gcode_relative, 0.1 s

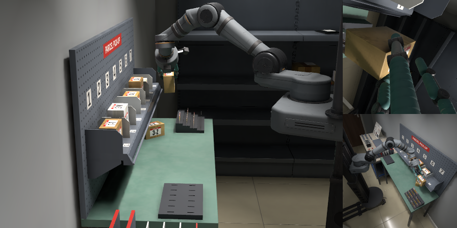R 749 -286 280, 31 -74 -60, 93 11 35, 57. Camera -175 1602 706, 42 -86 -29, -90 -43 -1

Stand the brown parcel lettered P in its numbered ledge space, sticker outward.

G91 G1 X19.9 Y-9.9 Z7.0 A0.4 B-0.8 C2.9 S51.4
